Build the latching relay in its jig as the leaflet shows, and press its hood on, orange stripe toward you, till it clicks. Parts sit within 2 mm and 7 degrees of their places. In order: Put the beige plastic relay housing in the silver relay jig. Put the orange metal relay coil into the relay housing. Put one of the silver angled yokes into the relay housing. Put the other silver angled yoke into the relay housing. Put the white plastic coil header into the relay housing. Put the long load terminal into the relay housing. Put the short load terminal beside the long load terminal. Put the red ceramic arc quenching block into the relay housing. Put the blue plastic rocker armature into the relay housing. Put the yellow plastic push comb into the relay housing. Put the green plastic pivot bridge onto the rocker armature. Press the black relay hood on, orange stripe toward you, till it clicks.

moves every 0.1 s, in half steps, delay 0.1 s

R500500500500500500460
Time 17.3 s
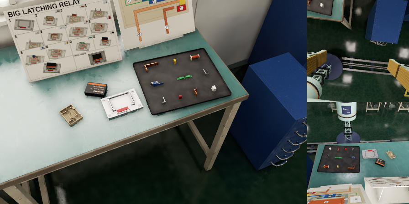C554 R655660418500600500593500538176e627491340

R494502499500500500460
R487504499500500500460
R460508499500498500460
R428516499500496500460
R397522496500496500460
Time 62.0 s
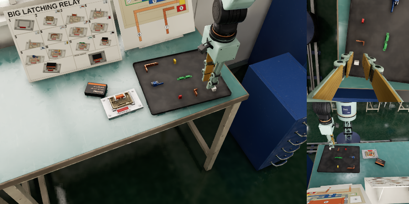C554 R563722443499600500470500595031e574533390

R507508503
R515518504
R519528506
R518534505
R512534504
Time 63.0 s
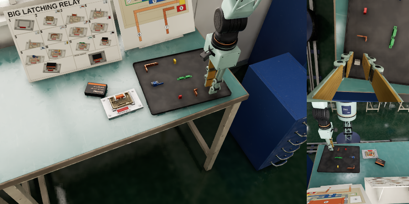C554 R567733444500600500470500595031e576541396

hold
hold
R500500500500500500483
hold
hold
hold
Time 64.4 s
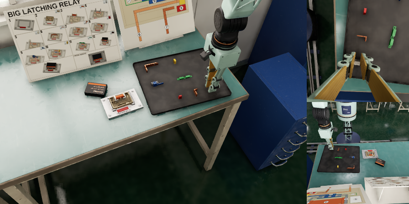C554 R566730444500600500470500595017e575537394

R433450488499498498500
R404468485
R384488484497496500500
R375496482498496501500
R374500481500496503500
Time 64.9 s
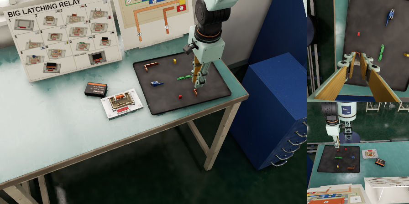C554 R544721440502600500468501595017e558533386

R374502481
R374500481501496504500
R376500480
R374502481501496504500
R374502481
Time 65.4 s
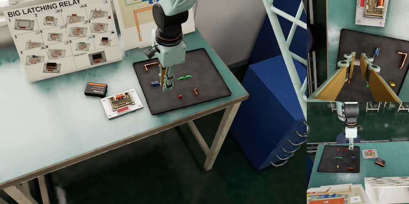C554 R508721435502600500465500594017e537536379

R374502481500496503500
R374500481
R375502482
R377502481501498504500
R385502483501496504500
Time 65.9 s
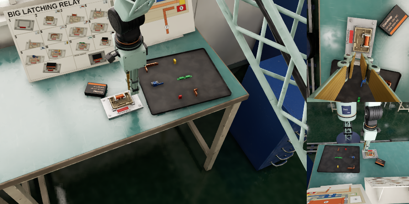C554 R479721430502600500463501593017e518543372

R401504484501496504500
R431510489
R459516494
R484514499
R498512501
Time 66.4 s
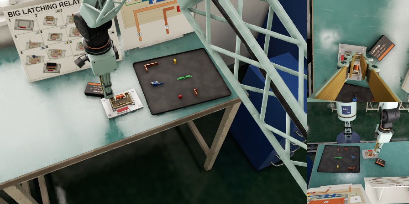C554 R459723427501600500461500592017e508549369

hold
hold
R500500500
hold
R500502500
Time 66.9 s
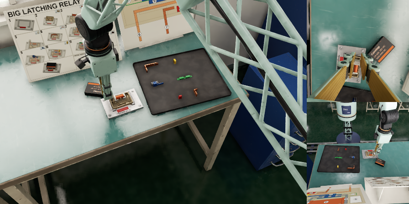C554 R460724427500600500461500592017e509549369

R500506500
R500512500
R500514500
R500514500
R500512500
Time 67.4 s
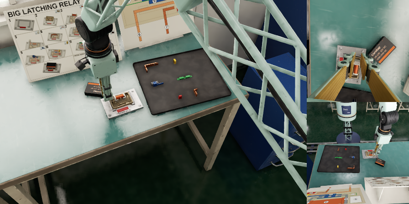C554 R460727427500600500461500592017e508551370

R500512500
R500512500
R500510500
R500510500
R500510500
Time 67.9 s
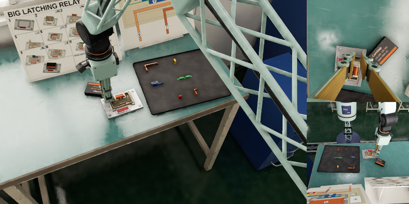C554 R460730427500600500461500592017e507553371

R500508500
R500506500
R500504500
hold
hold
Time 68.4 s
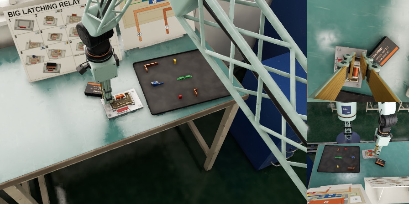C554 R460731427500600501461500592017e507553371

R500502500
hold
hold
R500502500500500500510
R500502500500500500504
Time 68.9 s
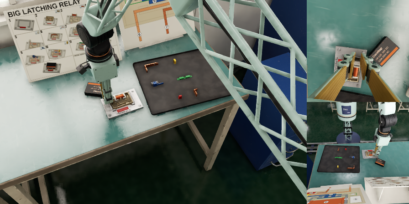C554 R460731427500600500461500592017e507553371

hold
hold
hold
hold
R500494500
R500486500
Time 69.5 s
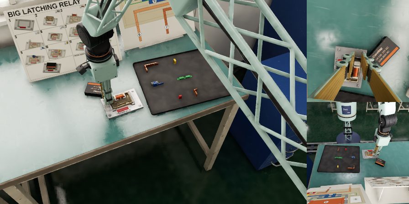C554 R460731427500600500461500592022e507553371

R505474507500506500500
R514462517500516500500
R529464538498534501500
R548478562498558501500
R561494580497576500496
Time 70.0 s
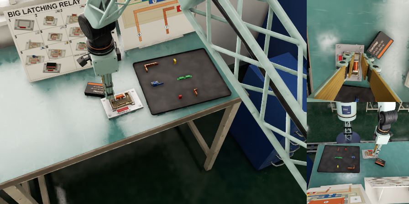C554 R464723432500600500478499598022e513549373

R567500592500586500500
R571500594502588499500
R571500594502590499500
R571502594502590499500
R572500596502590499500
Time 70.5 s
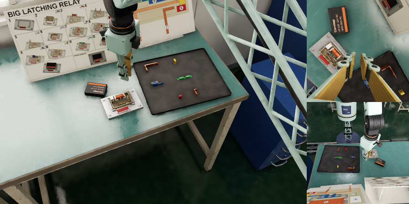C554 R481723456500600499554501584018e527556387

R568500589503584500500
R561502580503574500500
R544500559503556498500
R525502536503532498500
R512502514503514498500
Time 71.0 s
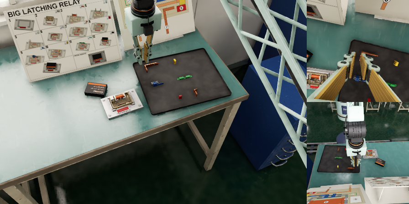C554 R496723476500600498594501534018e536563396

hold
hold
R497500500
hold
R499504496
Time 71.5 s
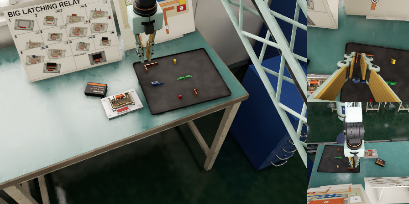C554 R497723477500600500595500531018e536562396

R502512489
R503522483
R505532482
R504536485500502500500
R503534490
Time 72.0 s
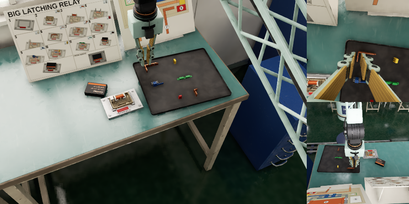C554 R498728474500600500595500531018e535564396

R501526494
R500518497
R500510500
hold
hold
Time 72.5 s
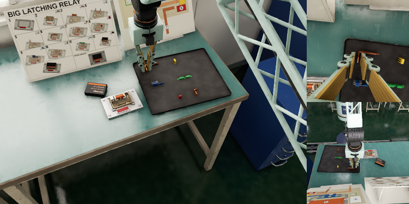C554 R498734473500600500595500530018e535566397

hold
R500500500500500500483
hold
hold
hold
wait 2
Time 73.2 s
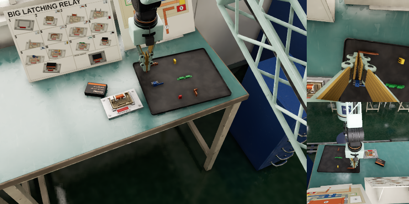C554 R498734473500600500595500530002e535566397

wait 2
R500492500
R498478497
R492456481500498500500
R480442461
R463448430500496500500
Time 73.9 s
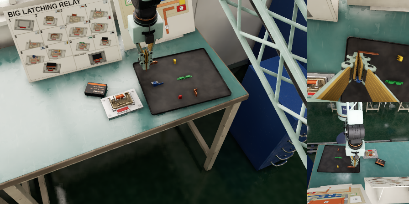C554 R496726469499600501595500531002e535559393

R449470404499496498500
R441490388498494497500
R437496383496494498500
R437498383496494501500
R439500382496494501500
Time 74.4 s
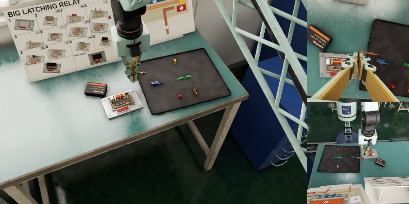C554 R482722441500600502594499535002e523545378

R442500387496494501500
R449502399494494499500
R462510429
R477514457496498501500
R490516482
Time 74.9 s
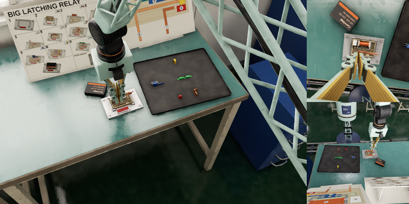C554 R470723419501600501592499539002e513541367

R497510495
hold
R500502500
hold
hold
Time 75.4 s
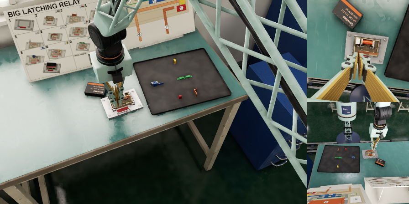C554 R470725418500600500592500539002e513542367

R500506500
R498510501
R498514501
R500514500
R500514500
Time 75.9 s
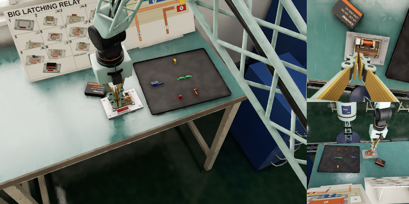C554 R470727418500600500592500539002e512544368

R500512500
R500510500
R500508500
R500510500
R500508500
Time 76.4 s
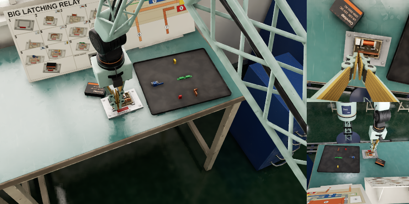C554 R470731418500600500592500539002e511546369

R500508500
R500506500
R500506500
hold
R500504500
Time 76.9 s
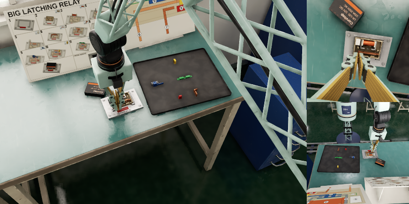C554 R470731418500600500592500539002e511547370

R500502500
hold
hold
R500502500500500500510
hold
R500498500
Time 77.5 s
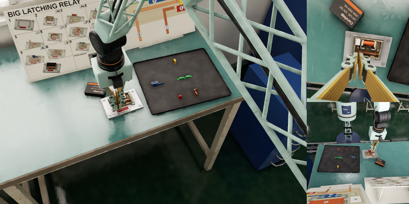C554 R470731418500600500592500539015e511547370

R500488500
R510472503
R523458508500500500492
R549460514
R580476524
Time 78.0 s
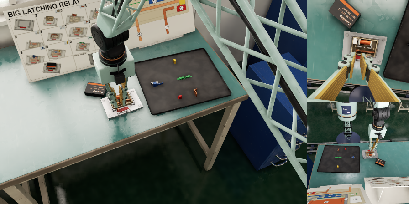C554 R475724419500600500592500539007e516541369

R606494533500502500510
R623498536
R626500536
R627500538
R627500538499502496500
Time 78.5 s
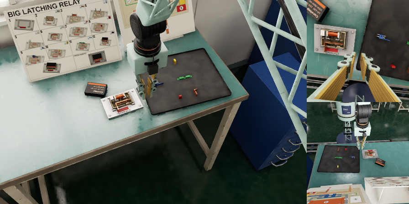C554 R505723429498600500592501538017e535536378

R627500538
R627500538
R627500538500502497500
R619500534
R604502530
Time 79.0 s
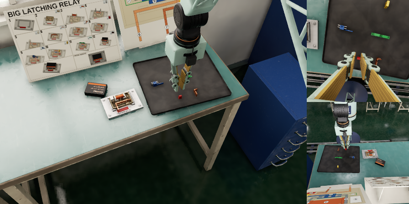C554 R538723439498600500593502537017e557534386

R578502524
R546500514
R521500505
hold
hold
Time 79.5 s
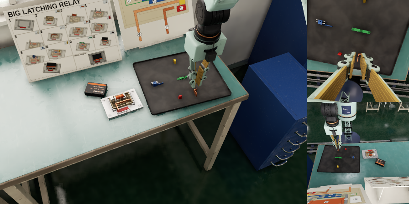C554 R549723442499600500593501537017e565534389

R498500501
hold
hold
R503508493500504500500
R507516485500508500500
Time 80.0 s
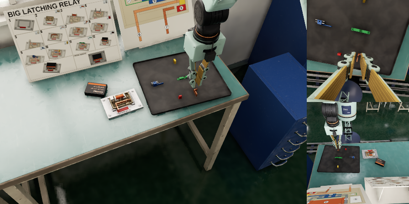C554 R549724442500600500593500536017e565535389

R509528481500508500500
R507534483500508500500
R505536489
R503530493
R500520497500502500500
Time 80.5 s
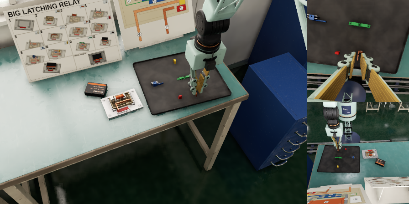C554 R551732438500600500595500531017e564539392

R499514498
R500508500
hold
hold
R500500500500500500483
hold
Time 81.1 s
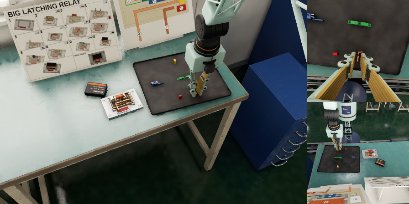C554 R551734438500600500595500530017e564541393

R500500500
hold
hold
hold
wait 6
R500490500
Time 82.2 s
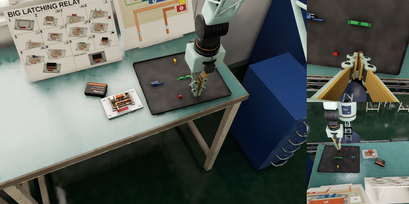C554 R551734438500600500595500530002e564541393

R496478498
R481456494
R459444490500498500500
R424452482499496498500
R397472475499496498500
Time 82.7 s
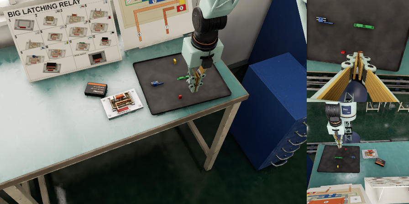C554 R543723436500600501595500531002e559533386

R377490471499496498500
R371496469498494501500
R371500469500494503500
R371502469498494504500
R371500466
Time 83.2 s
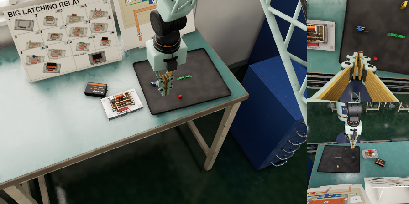C554 R507722427502600500593498536002e537534377

R371502469501496504500
R379504470501494504500
R391504474
R421508482
R453514489498498504500
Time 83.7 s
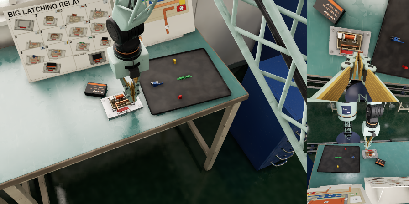C554 R481723421502600501592498538002e519539369

R482516495
R494512499
R500504500
R501500502501500502500
hold
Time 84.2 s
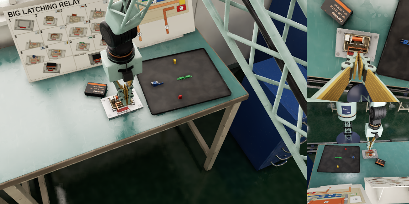C554 R479725420500600500592500539002e518541370

hold
R502506499
R502512499
R500516500
R500514500
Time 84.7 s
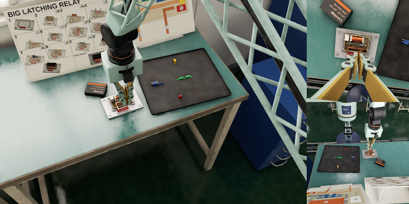C554 R479727420500600500592500539002e517542371

R500514500
R500514500
R500512500
R500510500
R500508500
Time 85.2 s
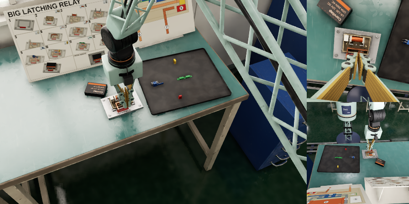C554 R479730420500600500592500539002e516544372

R500510500
R500510500
R500508500
hold
R500506500
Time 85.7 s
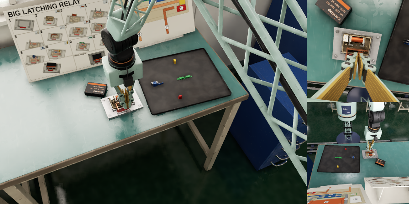C554 R479732420500600500592500539002e516545372

R500504500
R500502500
hold
hold
R500502500500500500510
